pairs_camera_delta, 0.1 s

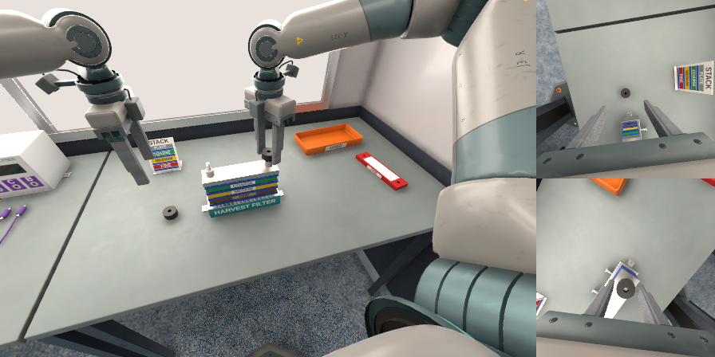R 1 -67 574, 0 73 68, 65 52 -55, 53. L -294 -29 501, 0 73 69, -26 -66 70, 84. Base. Head -26 43. Camera 518, 0 -73 -69

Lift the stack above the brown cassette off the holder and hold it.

R: position x=+0 y=+0 z=+0 rotation rx=-0.1 ry=+9.5 rz=+8.9 grip=-24 | L: position x=+0 y=+0 z=+0 rotation rx=+0.0 ry=+0.0 rz=+0.1 | base forward=+0 left=+0 turn_left=+0.0
